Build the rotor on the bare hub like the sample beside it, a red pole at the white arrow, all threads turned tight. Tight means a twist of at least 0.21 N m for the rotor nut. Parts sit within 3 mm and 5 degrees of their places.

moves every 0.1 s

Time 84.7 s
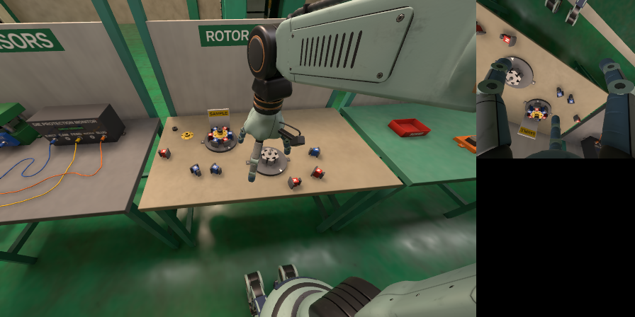C550 R515586322500600500402500482142t500418647i571541647m429541647e551510244

Rt500501500i499500500m501500500
R496500503t500512500i490494500m510494500
R489500507
R477501513t500510499i491495499m509495499
R466502520t500507499i491495499m509495499
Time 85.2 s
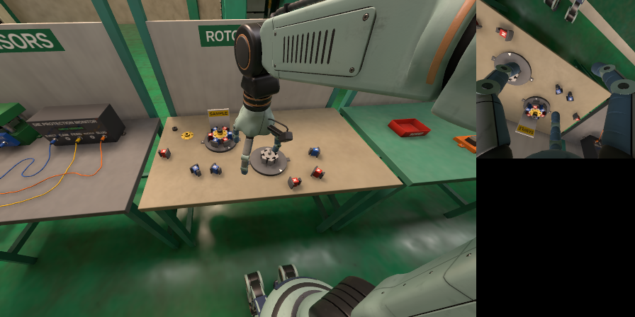C550 R507586326500600500402500482121t500431647i559534647m441534647e549510249

R456503526t500506500i490495500m510495500
R450505530t500505500i490494500m510494500
R447509531t500506500i489494500m511494500
R448513531t500507500i490494500m510494500
R450517530t500508500i490494500m510494500
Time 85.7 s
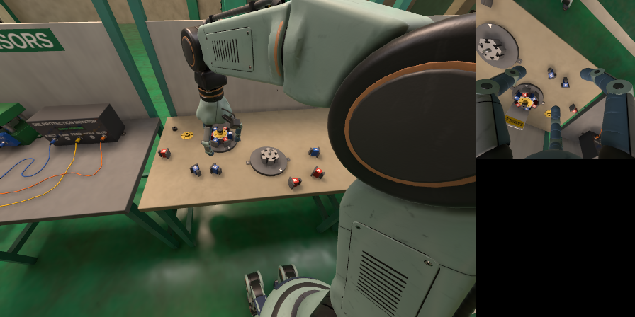C550 R480591342501600499402500482091t500441646i544525647m456525647e533518271

R450522530501499501500t500509500i490494500m510494500
R453528528t500509500i490494500m510494500
R456533526t500509500i496497500m504497500
R461539524t500511500i496497500m504497500
R465546521t500512500i497498500m503498500
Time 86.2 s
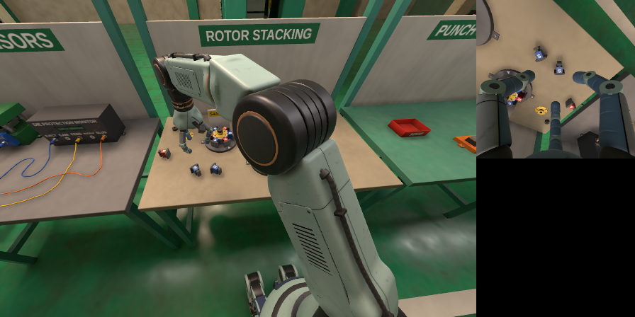C550 R456609356500600499402500481065t500457647i534519647m466519647e514536289

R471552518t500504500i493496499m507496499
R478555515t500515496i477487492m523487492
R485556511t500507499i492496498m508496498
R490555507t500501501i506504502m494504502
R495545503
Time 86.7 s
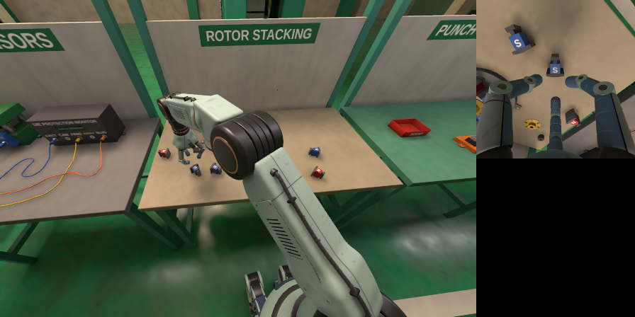C550 R447638362500600499402500481046t500466646i526515646m474515646e503553299

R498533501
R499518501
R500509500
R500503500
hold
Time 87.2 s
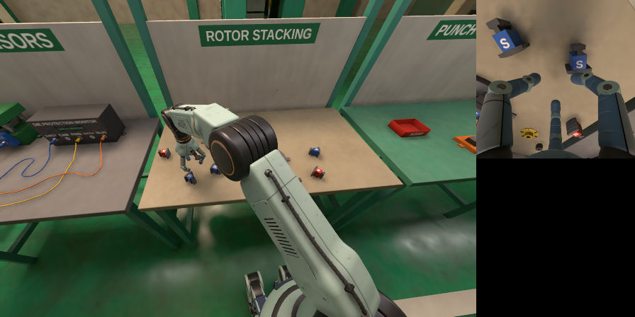C550 R446645362500600500402500481056t500464647i531518647m469518647e502557301

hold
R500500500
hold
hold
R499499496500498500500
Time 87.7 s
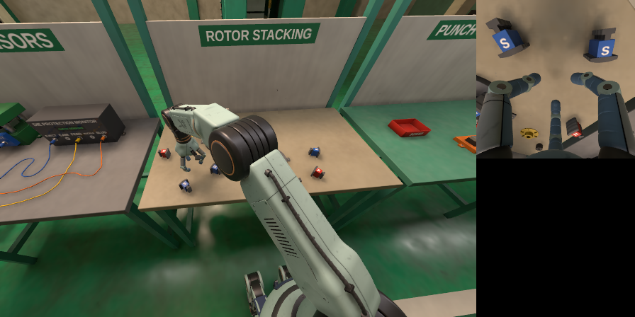C550 R446645362500600500402500481056t500464647i531518647m469518647e502557300

R497497491500497500500
R493497482500495500500
R491499477500493500500
R492499478500494500500
R494500483500496500500
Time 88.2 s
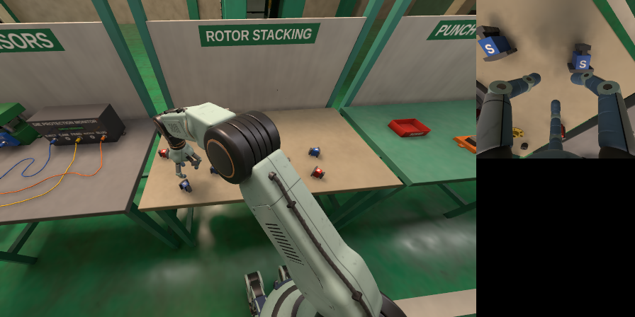C550 R443644352500600500404500471056t500464647i531518647m469518647e501552296

R496500490
R498500495500499499500
hold
hold
hold
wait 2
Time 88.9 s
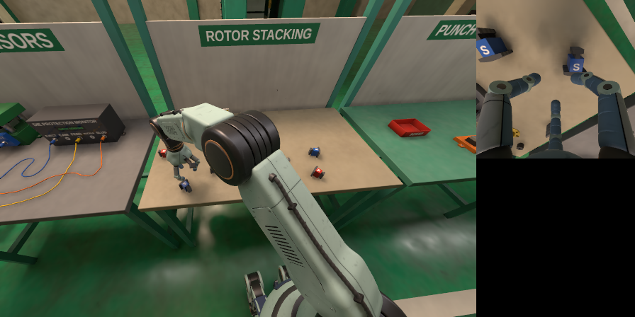C550 R442644350500600500405501470056t500464647i531518647m469518647e501551294

R498500492
R495500484
R493500479
R493500479500500501500
R495500485
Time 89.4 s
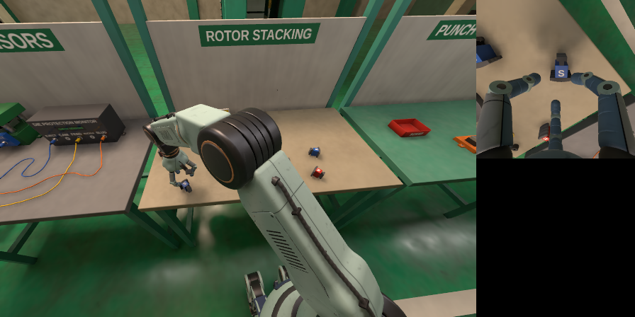C550 R439644342500600501405500470056t500464647i531518647m469518647e500547291

R498500494
R499500498
hold
hold
hold
hold
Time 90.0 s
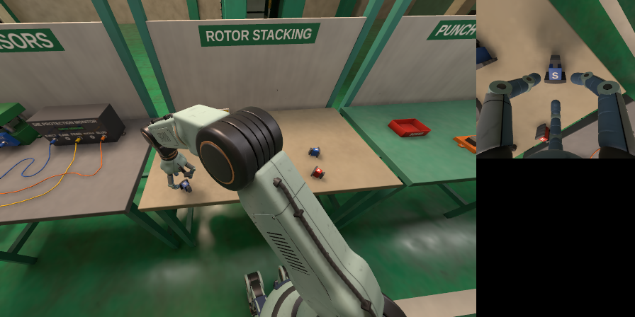C550 R439644341500600500405500470056t500464647i531518647m469518647e500546290

R500505500t500505500i495497500m505497500
R500510500
R500513500t500505500i495497500m505497500
R500514500t500505500i495497500m505497500
R500514499t500505500i495497500m505497500
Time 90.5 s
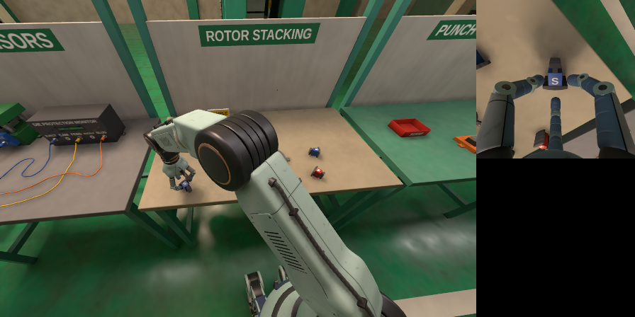C550 R439650340500600500405500470041t500472647i525514647m475514647e499548291

R500511500t500505500i495497500m505497500
R500507500t500505500i495497500m505497500
R500504500t500505500i495497500m505497500
Rt500505500i495497500m505497500
Rt500501500i495497500m505497500
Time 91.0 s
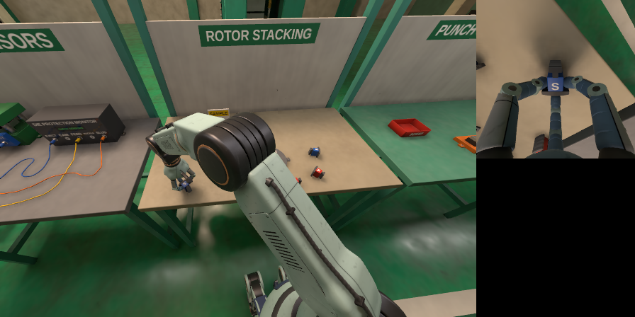C550 R439653340500600500405500470027t500478647i518511647m482510647e498550292

Rt500499500i499499500m505497500
Rm505497499
Rm505497500
Rm503498500
Rt500508497i489494495m508495495
Rt500513494i483490491m514492491
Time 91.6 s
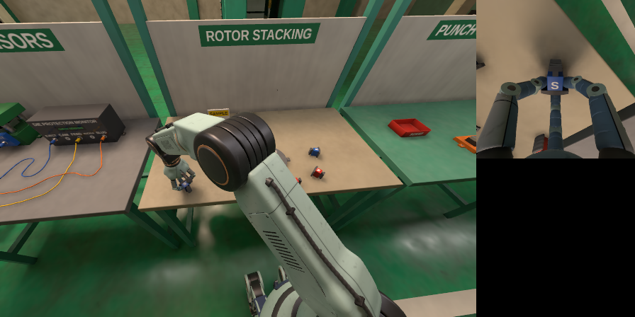C550 R439653340500600500405500470022t500477647i517510647m488507647e498550292

Rt500511496i486492493m511494493
Rt500512495i486490492m513493492
Rt500514494i484489490m515492490
Ri483488490
Rt500514494m516492490
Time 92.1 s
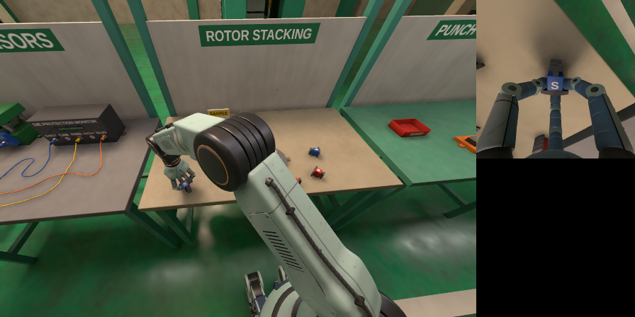C550 R439653340500600500405500470018t500479646i515510646m489506645e498550292

Rt500515493
R500499500i482487489m516491490
R500492500t500516493
R502482501i481486488m517491489
R508468504499501500500
R517459510t500518491i479484486m519489487
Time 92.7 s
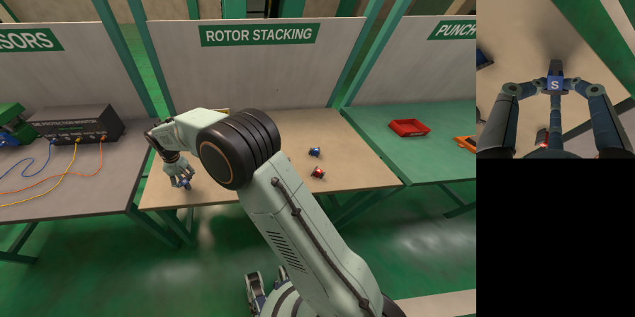C550 R440646341500600500405500470018t500479646i515510646m490506645e501546290

R532462519500502499500t500519490i478484485m520489486
R544473526500502499500
R552481530500502499500
R553488531499503499500
R553492531499503499500
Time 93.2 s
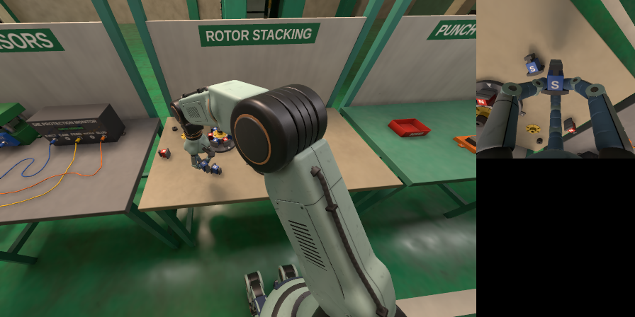C550 R464632355500600499403500474018t500480646i515510646m490506645e514538292

R553495531500503499500
R553497531500503499500
R555498532500503499500
R554499532500503499500
R555500532500503498500
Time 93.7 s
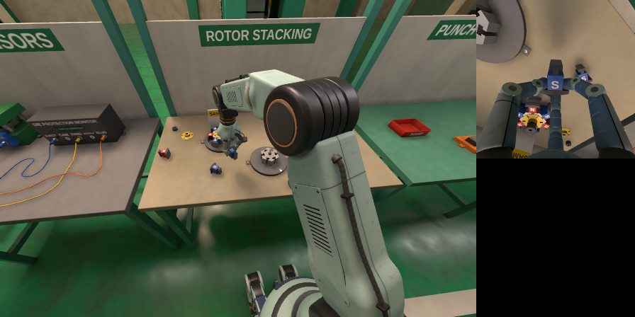C550 R493631372501600499402501480018t500480646i515510646m490506645e527539299

R554500531500502498500i478483484m519490487
R554499531500502499500
R552499530500502499500
R547499528500502499500
R535500521
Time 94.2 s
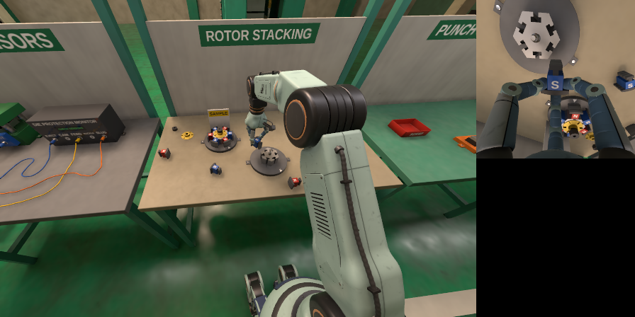C550 R521631389502600498401502484018t500480646i515510646m490506645e537545308

R522501513
R510502506
R503503501
hold
hold
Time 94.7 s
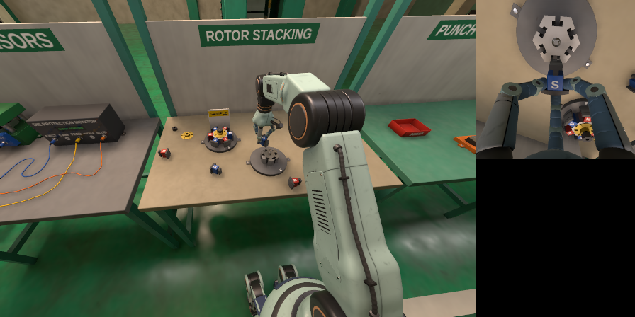C550 R527632392503600498401502484018t500480646i515510646m490506645e540548310

R500499500500501500500i478482484m518490488
hold
R500499500
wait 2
R500503500
R500507501499500499500
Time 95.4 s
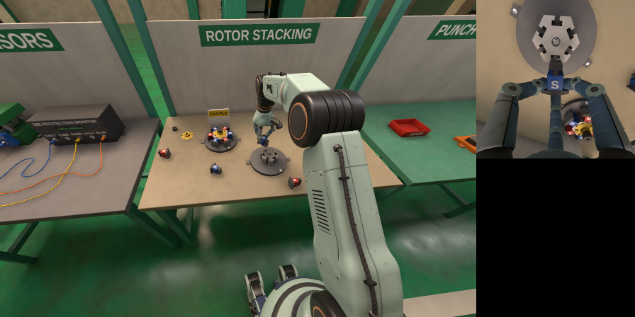C550 R527633392502600498401502485018t500480646i515510646m490506645e540548311

R501509501498501499500
R500509501498501500500
R501510500498501500500
R501509501
R500506501
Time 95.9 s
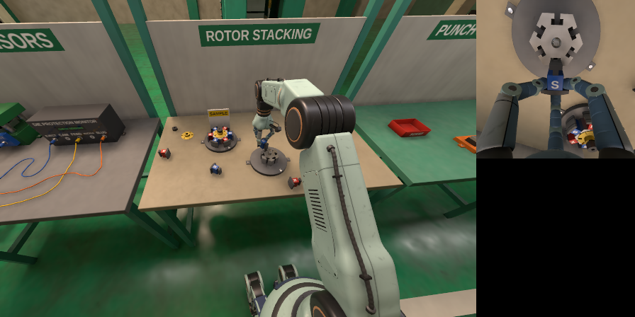C550 R528638393503600495401502486018t500480646i515510646m490506645e539552313

R500504500t500520490i478481484m518490489
R500504499
R500504499
R500504500
R500503500
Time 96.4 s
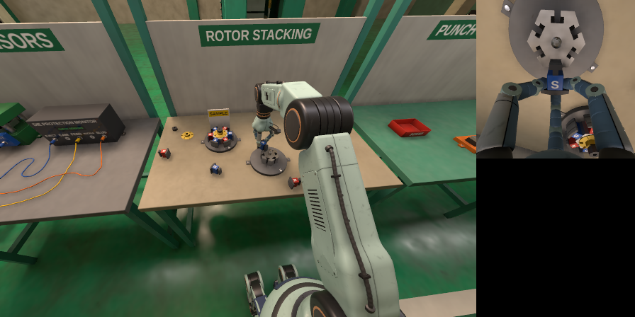C550 R528641393503600495401502486018t500480646i516509646m490506645e539553314

hold
hold
hold
R500503499
R500507499
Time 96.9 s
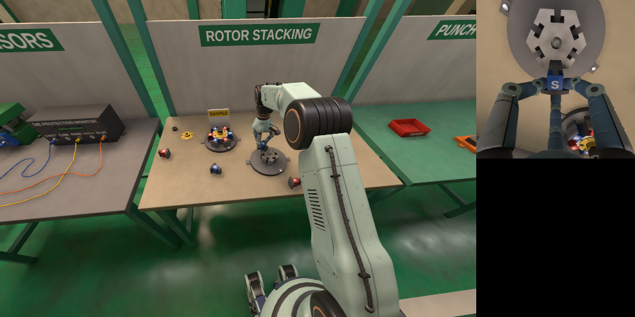C550 R528643393503600495401502486018t500480646i516509646m490506645e539553314

R500511500m517491490
R500512500
R500512500
R500511500
R500508500
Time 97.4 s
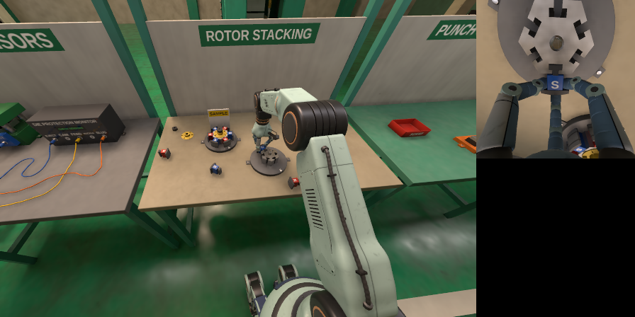C550 R528649393503600495401502486018t500480646i516509646m490506646e539556315

R500504500
hold
hold
R500502500t500515493i482486489m512493493
R500501500t500505498i494495497m504497498
Rt500499500i501500500m499501500
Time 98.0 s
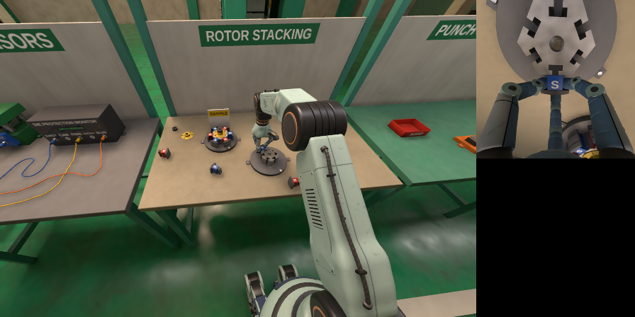C550 R528650393503600495401502486018t500479646i516510647m490506646e539556316

R500499500t500497500i503501500m498502500
R500492500t500496500i504502500m496503500
R501482499t500483500i515508500m479512500
R507468495500499500500t500485500
R517461490t500492500i510506500m485508501
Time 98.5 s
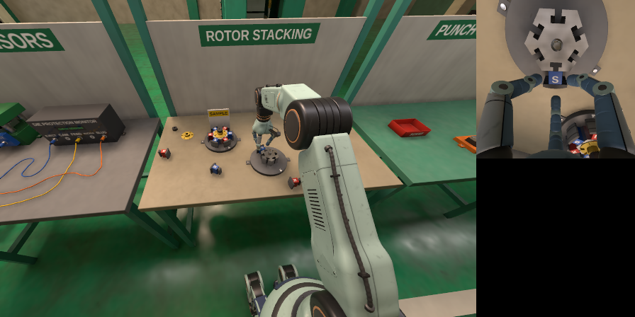C550 R529642392503600495401503485049t500464647i528516647m475515646e540552313

R533465482500497501500i503502500
R547477475501496501500t500502500
R555486470501495500500
R556494469501495500500
R556498469501494501500
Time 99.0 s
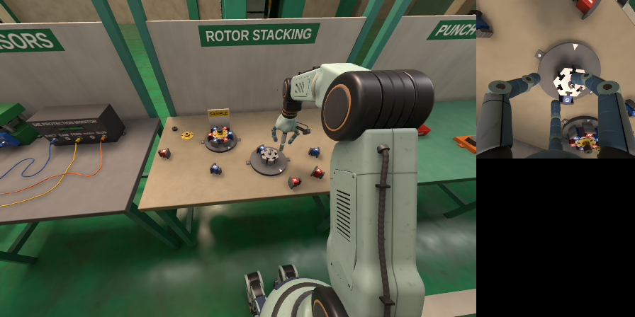C550 R553630379502600497402502478056t500464647i531518647m469518647e550535300

R556501469501494501500
R555505470500495500500
R554510471500495500500
R550518473501496500500
R542524477501497500500
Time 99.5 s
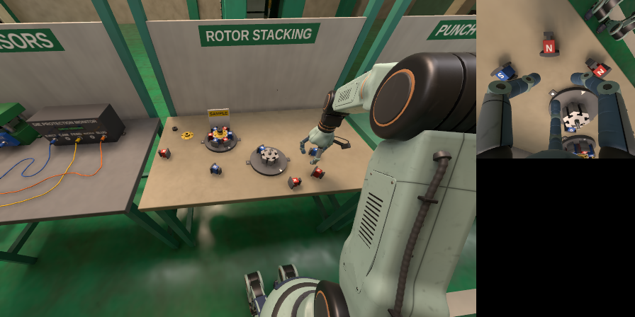C550 R583635363500600500405500469056t500464647i531518647m469518647e561528291

R527525485500497500500
R513522493
R504514498
R500507499
R500502500
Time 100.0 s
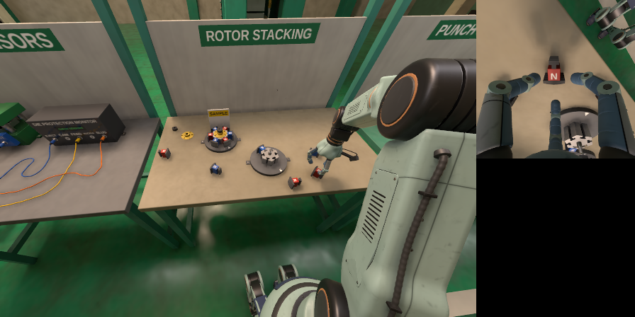C550 R591645358500600500406500466056t500464647i531518647m469518647e565530293

hold
hold
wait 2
R500505501t500505500i495497500m505497500
R500510502
R500513502t500505500i495497500m505497500
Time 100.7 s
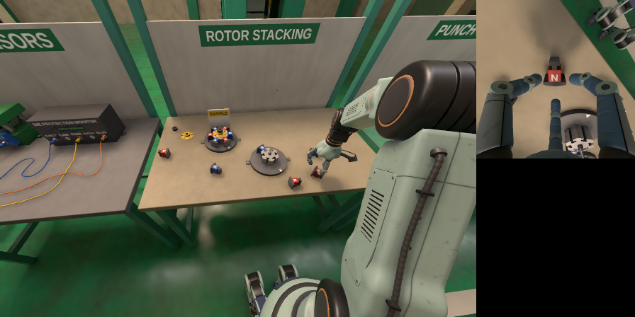C550 R591647359500600500406500466049t500468647i528516647m472516647e565531294

R500514501t500505500i495497500m505497500
R500513501t500505500i495497500m505497500
R500511500t500505500i495497500m505497500
R500508500t500505500i495497500m505497500
R500504500t500505500i495497500m505497500
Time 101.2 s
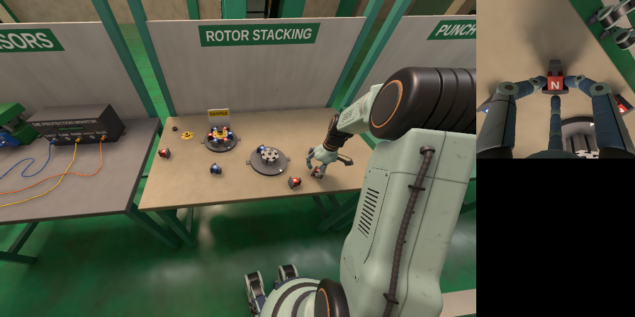C550 R591653359500600500406500466033t500475647i521512647m479512647e566534297

Rt500505500i495497500m505497500
R500500500t500505500i495497500m505497500
Rt500499500i499500500m505497500
Rt500499500m505497500
Ri500499499m505497500
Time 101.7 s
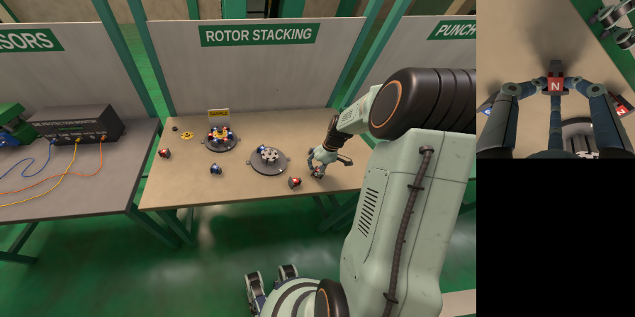C550 R591653359500600500406500466024t500477647i518511648m486508647e566534297

Rm505497500
Rt500505498i493495497m506497497
Rt500510496i487492494m511494493
Rt500514494i482489491m515492490
Rt500514494i482489490m515491490
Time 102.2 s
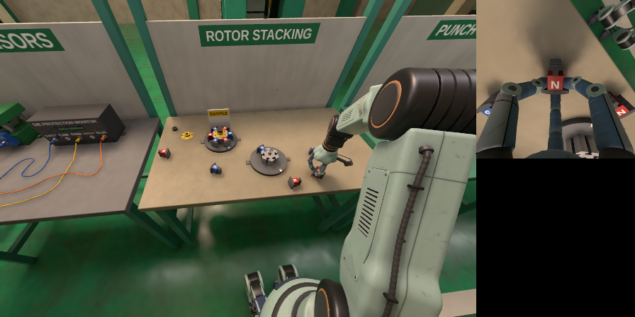C550 R591653359500600500406500466019t500479646i516510647m490506646e566534297

R500500500
hold
Rm515492490
hold
R500498500
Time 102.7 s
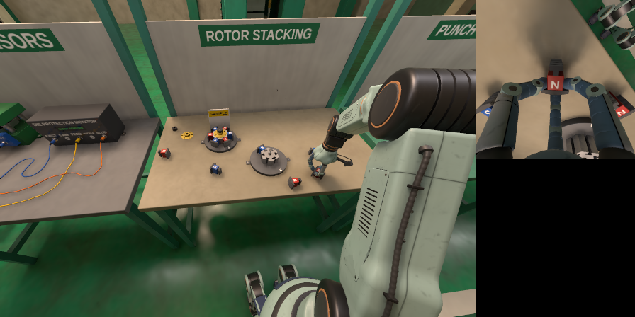C550 R591653359500600500406500466018t500479646i516510647m490505646e567534298

R500491500
R500482500
R497467501500497500500
R492455502500493500500t500516493i481487489m516491490
R479451505500489499500t500518492i479486487m518490488
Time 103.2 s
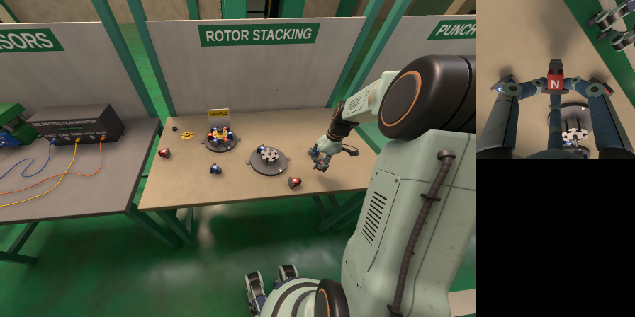C550 R588638360500600500408500460018t500479646i516510647m490505646e564529292

R466457508499486499500t500519490i477485484m520489486
R455469512499484499500
R449482514499483499500i477484484
R445492515499481499500
R443496515500480499500
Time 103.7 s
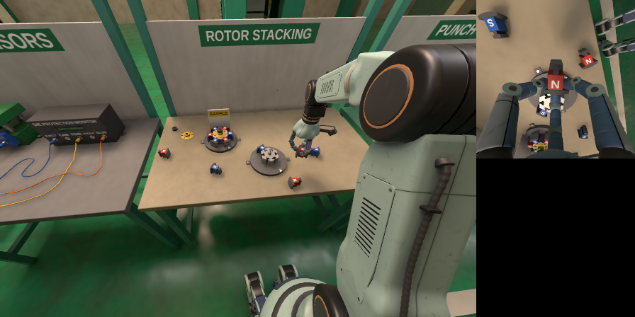C550 R562626367503600499426502432017t500480646i516510646m490505645e554526288

R444499514500481499500
R443500514500482499500
R443501515500482500500
R445502515500483500500
R449510513500485500500
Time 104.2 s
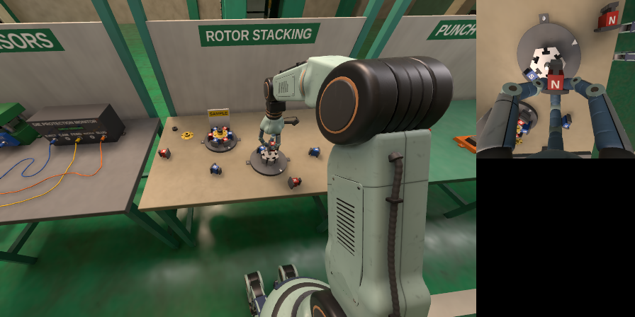C550 R532627375505600501453503412017t500480646i516510646m490505645e543530294

R458519511501489500500
R473523507501492500500
R489521503500495500500
R498514501
R501506500i477483484m519490487
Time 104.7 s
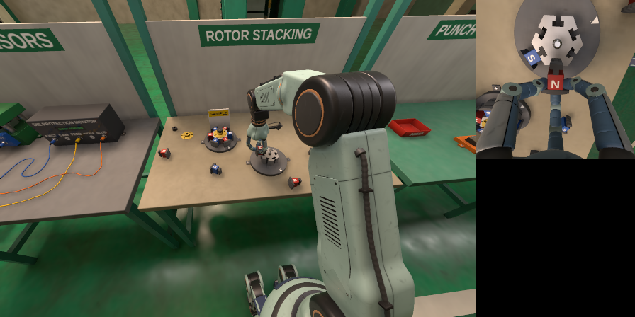C550 R521637377505600501463503407017t500480646i516510646m490505645e537537300

hold
hold
hold
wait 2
R498502499500500498500
R497505499499500497500
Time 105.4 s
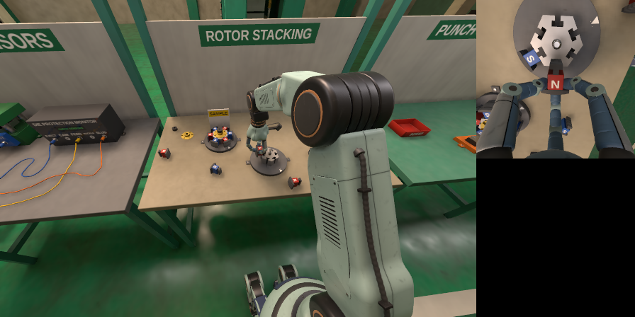C550 R521638377507600501463504407017t500480646i516510646m490505645e537537300

R497505500
R499504500
R500503500
R500504500
R500504500
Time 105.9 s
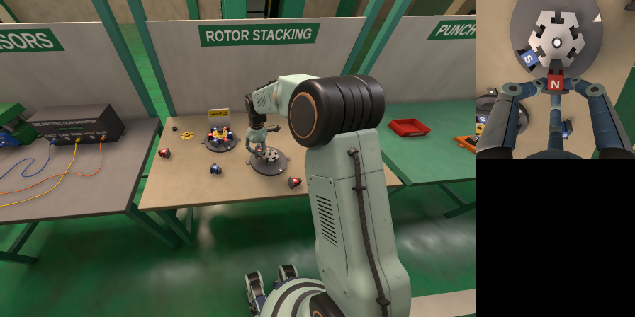C550 R521641377508600500463503407017t500480646i516510646m490505645e536538302

R500503500
R501501500t500519490i477482483m518490488
hold
hold
hold
R500503499
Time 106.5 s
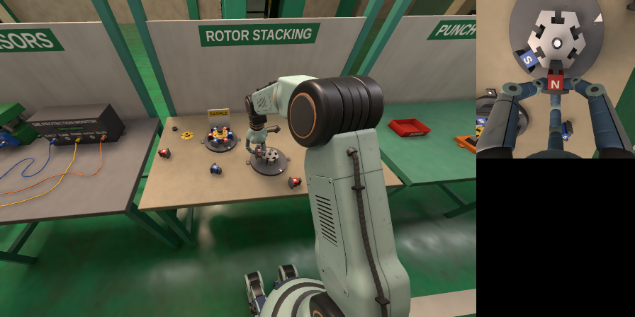C550 R521641377508600500463503407017t500480646i516510646m490505645e536539302

R500507499
R500511500
R500512500
R500512500
R500511500
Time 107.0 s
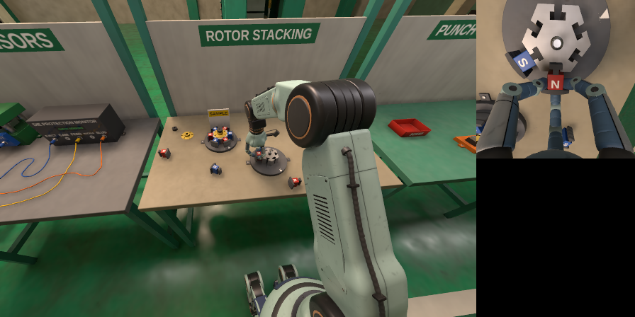C550 R521647377508600500463503407017t500480646i516510646m490505645e535541304

R500508500
R500504500
hold
Ri477481483m517491489
R500501500
hold
Rt500515493i482486488m513493492
Rt500505498i494495497m505498498
Rt500499500i501500500m499501500
R500500500t500497500i503501500m497502500
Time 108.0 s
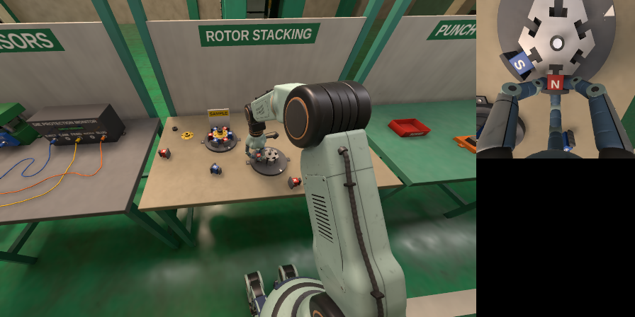C550 R521650377508600501463503407020t500479646i517510647m490506646e535542305

R500498500t500495500i504502500m496502500
R500493500t500483500i515508500m479512500
R498486499t500484500m481511501
R489479497500503501500t500492500i510505500
R478478494500506501500i503502500
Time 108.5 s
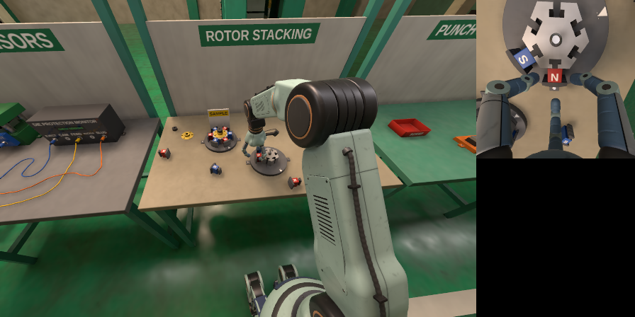C550 R519644376507600501461503408056t500462646i531518647m471517647e535540302

R465485490500511501500t500502500
R453494487500516502500
R450500487500519502500
R449500487500521503500
R449500486500521503500
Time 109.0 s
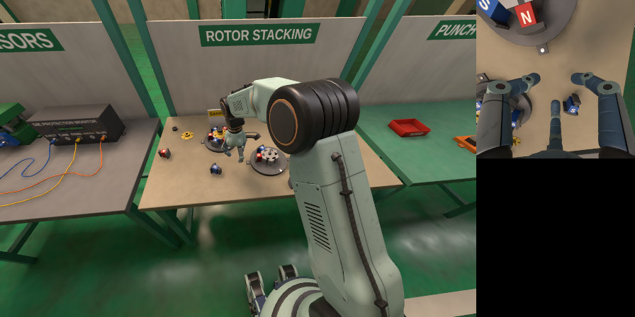C550 R495640370504600499435502424056t500464646i531518647m469518647e526539299

R450500486501520503500
R453503487501518502500
R458506488501515502500
R469509492501510502500
R481510495500506501500
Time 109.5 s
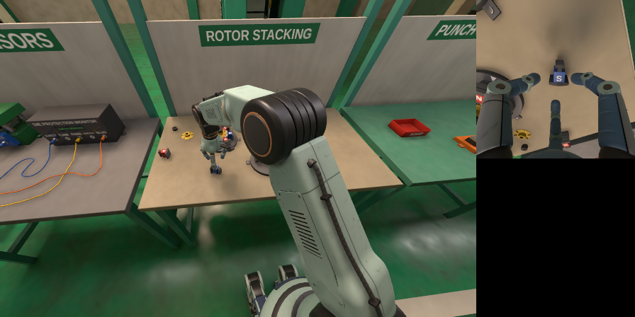C550 R472642363501600500416501446056t500464646i531518647m469518647e516543298

R491508498
R497505500500501501500
hold
hold
hold
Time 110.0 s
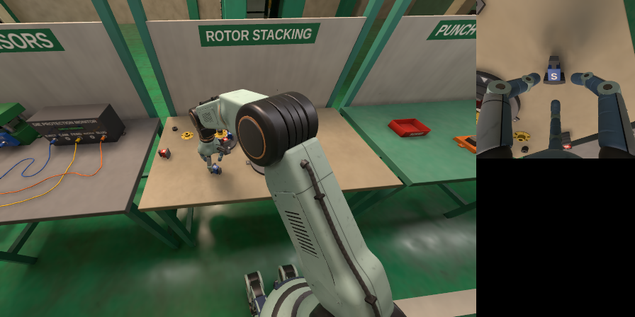C550 R469645363500600500414500449056t500464646i531518647m469518647e515544299

hold
hold
R500505500t500505500i495497500m504498500
R500510501
R500513502t500505500i495497500m504498500
R500513502t500505500i495497500m504497500
